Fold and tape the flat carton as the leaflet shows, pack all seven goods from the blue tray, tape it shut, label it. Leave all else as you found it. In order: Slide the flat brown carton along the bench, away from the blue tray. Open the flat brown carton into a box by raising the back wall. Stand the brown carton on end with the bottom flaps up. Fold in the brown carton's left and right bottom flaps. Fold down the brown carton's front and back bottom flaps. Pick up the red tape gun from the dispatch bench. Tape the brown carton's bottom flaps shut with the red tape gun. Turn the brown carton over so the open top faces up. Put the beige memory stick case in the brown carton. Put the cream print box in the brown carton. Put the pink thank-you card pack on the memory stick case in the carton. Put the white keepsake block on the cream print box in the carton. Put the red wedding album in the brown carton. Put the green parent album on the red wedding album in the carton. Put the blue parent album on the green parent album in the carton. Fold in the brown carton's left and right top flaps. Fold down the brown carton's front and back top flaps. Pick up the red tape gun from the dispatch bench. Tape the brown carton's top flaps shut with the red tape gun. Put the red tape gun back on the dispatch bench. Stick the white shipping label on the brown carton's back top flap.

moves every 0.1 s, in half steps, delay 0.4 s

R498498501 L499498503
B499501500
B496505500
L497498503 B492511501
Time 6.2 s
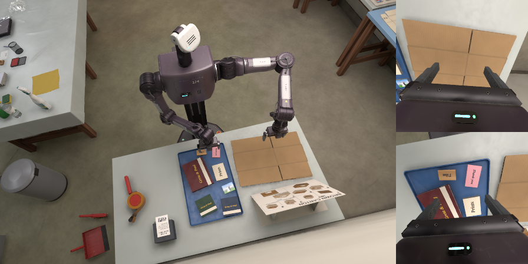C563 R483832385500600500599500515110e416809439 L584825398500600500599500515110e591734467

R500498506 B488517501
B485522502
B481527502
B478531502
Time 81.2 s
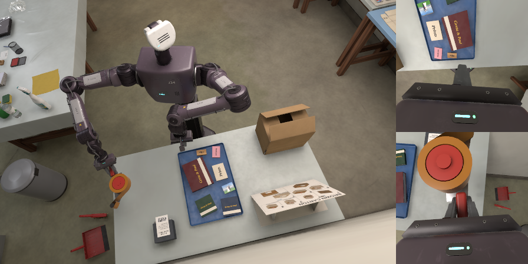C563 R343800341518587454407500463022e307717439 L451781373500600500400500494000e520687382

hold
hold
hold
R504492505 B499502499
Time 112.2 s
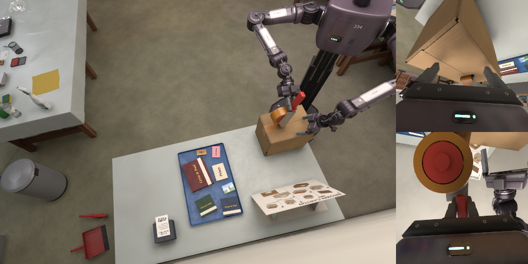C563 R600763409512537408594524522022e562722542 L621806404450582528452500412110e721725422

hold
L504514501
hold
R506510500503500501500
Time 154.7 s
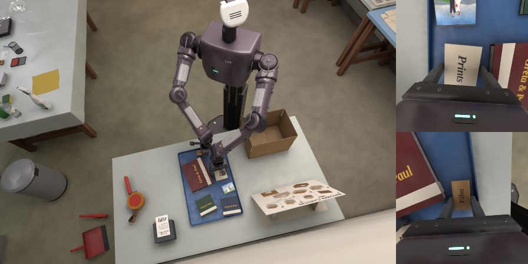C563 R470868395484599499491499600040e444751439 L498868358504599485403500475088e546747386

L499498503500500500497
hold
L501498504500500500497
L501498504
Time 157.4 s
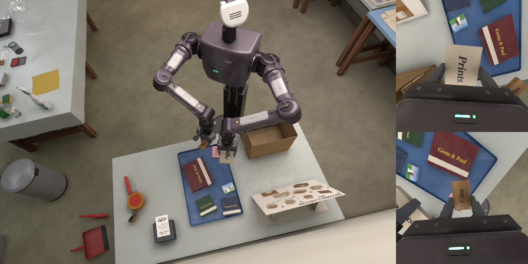C563 R478813389491599488420500560040e431714438 L510813369497599484401500517079e578710379

hold
R496500501
hold
hold
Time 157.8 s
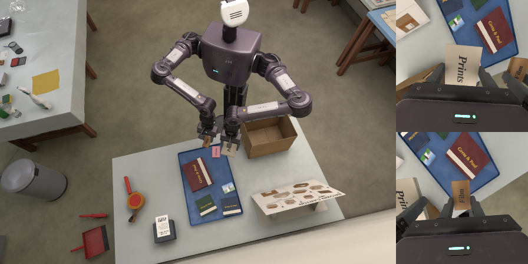C563 R482798387495599485405500532040e431703439 L514798374495599484405500532079e586703382

R500498506
R500498506 L500498506
hold
hold
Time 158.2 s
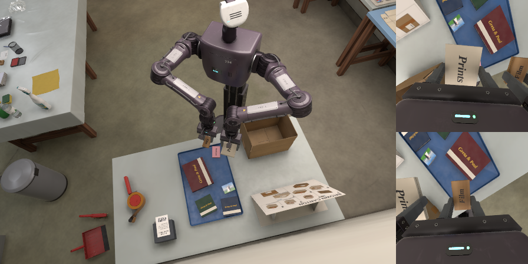C563 R482799387495599486405500532040e431703439 L514798374495599485405500532079e586703382

hold
B498501504
B494502514
R502498506 B487504528
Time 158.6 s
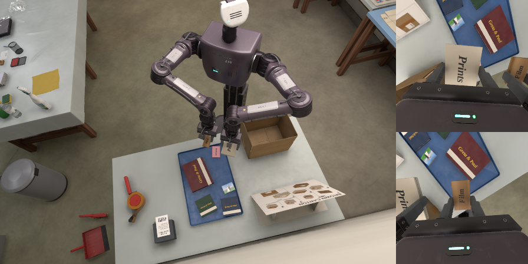C563 R482798387495599485405500532040e431703439 L514798374495599485405500532079e586703382

B481506541
B475508553
B471509562
B468509568
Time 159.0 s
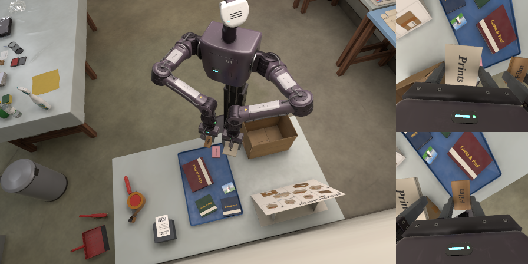C563 R486799387496599486404500530040e433703439 L518799375496599485404501529079e588703384

B467509570
B467509570
B469509566
B472508559
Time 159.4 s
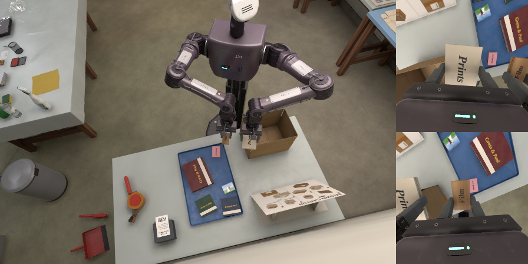C563 R514798392498599485401500513040e450703433 L547798385498599484401500512079e612703404

B477506550
B483505539
B489504525
L495498498 B495502510
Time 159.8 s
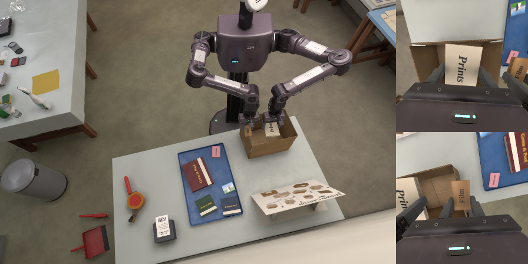C563 R545798403501599485400500492040e474703430 L579798404501599484400500491079e639703436

hold
hold
hold
hold
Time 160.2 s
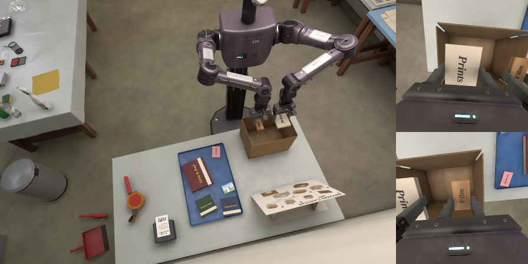C563 R560798412503599485402500481040e488703431 L593798416503599484402500481079e651703456

hold
R504520505 L504522507
R507548502498498501500 L506550504500498500500
R506576498 L504576501
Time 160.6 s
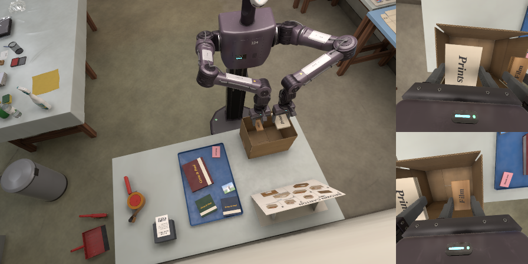C563 R558799410503599485402500482040e489703431 L592798414503599485402500481079e651703457

R502592499 L502592499
R498602501 L499602503e484548478
R497606503 L497604503e480552477
R498606505 L498604505e477554476
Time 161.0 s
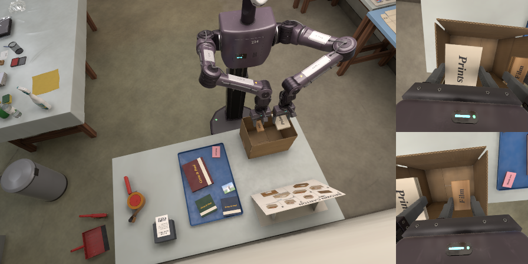C563 R561806411502599484402499481040e491706430 L594806415503599484402500480079e652706457

R498606505 L498606505e480566484
R499606503 L499606503e483580493
R498606501e518584517 L499606503e475572494
R499596503499498498500e508590523 L499596503
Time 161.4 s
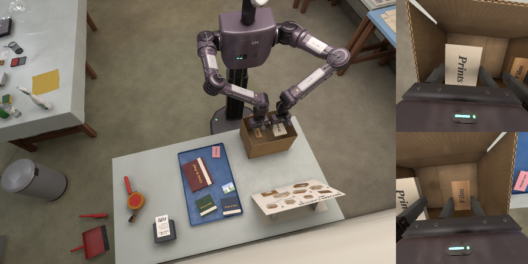C563 R561830411502599485402499481040e496720430 L594829415503599485402500480079e648717452

R495582504e508578525 L496582501e477558500
R494560502e514554523 L496560501e488554508
R499538503499500498509 L497538503498500501509
R501518504 L499516504
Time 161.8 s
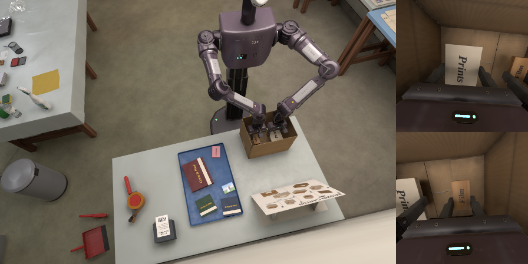C563 R561854411502599485402499480040e501736432 L595854415503599485402500480079e643732449

R499504503 L499502503
hold
L498498501
hold
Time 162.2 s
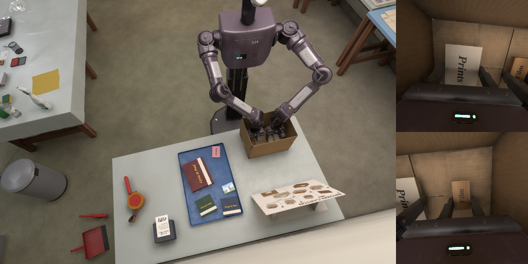C563 R561866411503599485402500480040e503749437 L594866415503599484402500480079e640743450

hold
hold
hold
hold
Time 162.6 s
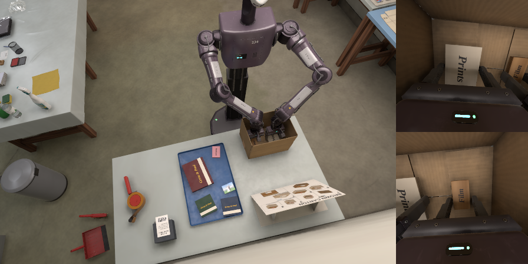C563 R561866411503599485402500480049e503749437 L594866415503599484402500480088e640743450

hold
hold
R497498499 L497498499
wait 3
R497464503 L499464503
R497428503 L499426503
R498396501 L498396501
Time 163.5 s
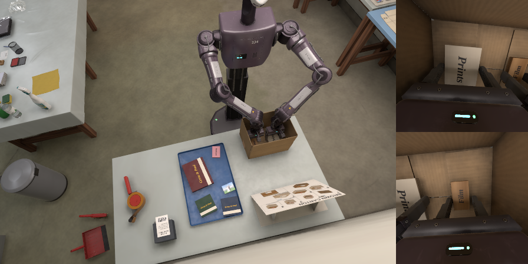C563 R561866410503599485402500480049e503749437 L594866415503599484402500480088e639743450

R499380503 L497380503
R498370501 L498370501
R499368503e480424486 L498368501e527434510
R499366503 L499368503502500499500e520432510
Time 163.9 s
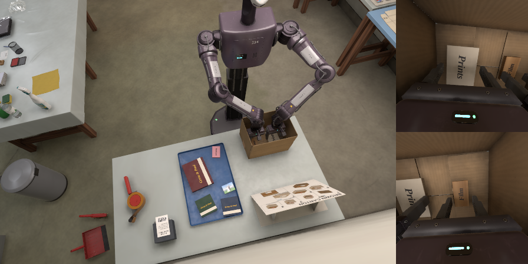C563 R561858410504599484402500480049e500744434 L594858415503599484402500480088e643739451

R494368502501502502500e494458496 L499370503e515436514
R483380499e477432500 L504378505e504466505
R463400498500504500503e468406505 L511394509502502499500e521456525
R425434492500508500500e437432509 L529426517500504500500e529460536
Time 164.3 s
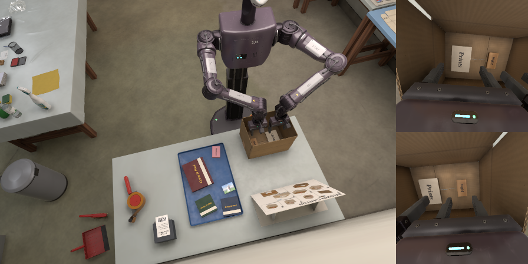C563 R561831410504599484402501480049e493728430 L594831415503599484402499480088e650725454

R390470487502512499516e405472513 L544456525500506500500e535474547
R373488480502512499500 L548472530502508499500e537486553
R369492475500512500514 L549476532500510500500
R370492472500514500500 L551478538500510500500
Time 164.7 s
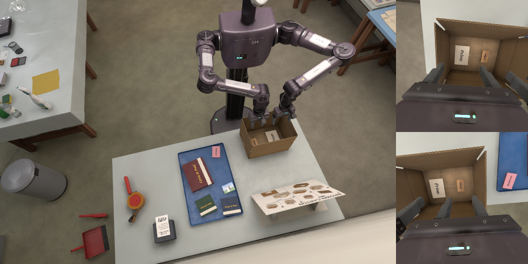C563 R557805410503599484402500481049e486711430 L596805416503599484402500481088e655713459

R372492472501514502500 L554476541500508500500
R373492469501514502500 L553476545500508500500
R376496466500514500500 L550478546501508497500
R399520471500510500500e452508533 L537482540501506497500
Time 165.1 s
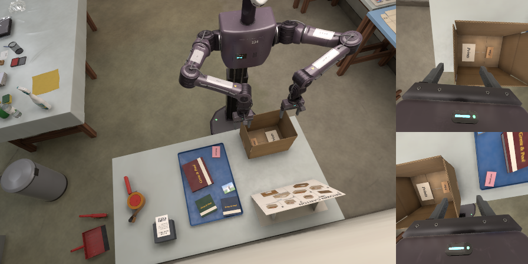C563 R531800405502599484400500490069e463707434 L607797421502599484401499487088e664710472

R427550478500506500500 L524486528500504500500
R462584488 L513492513
R488610496499502503500 L505498502
R500620500
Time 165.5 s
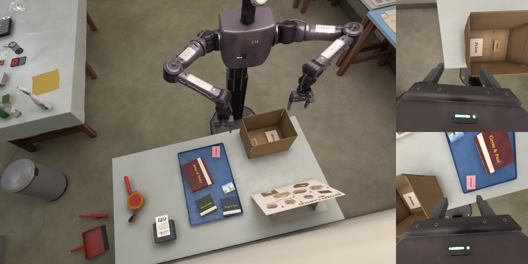C563 R503799398500599484400500501069e443707445 L619792431501599484400500494088e672713490

R503622503e528558478 L501500502
R502622506e535558478
R502612506
R501568504
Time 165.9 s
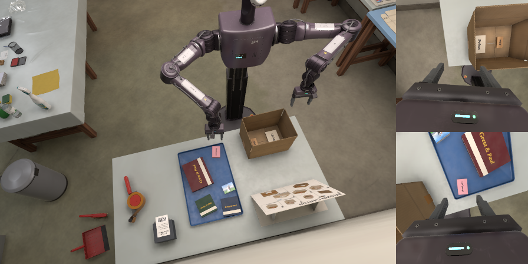C563 R493816395499599485400500505069e441715446 L622790434500599484400500496088e674715496

hold
hold
R499498503
R499504503
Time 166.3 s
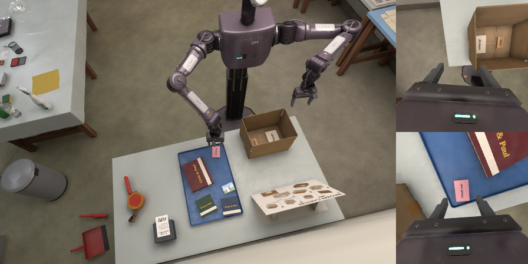C563 R493843395498599485400499505069e447728441 L622790434500599484400500495088e674715496

R498534501
R498566501
R499576503
R498570501
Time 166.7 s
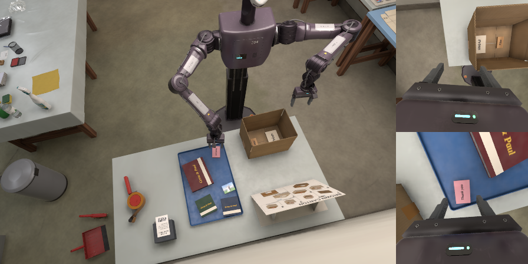C563 R493846395499599484400499505069e448729441 L622790434500599484400500495088e674715496

R498556501e519548506
R499540503
R498520505
R499504503
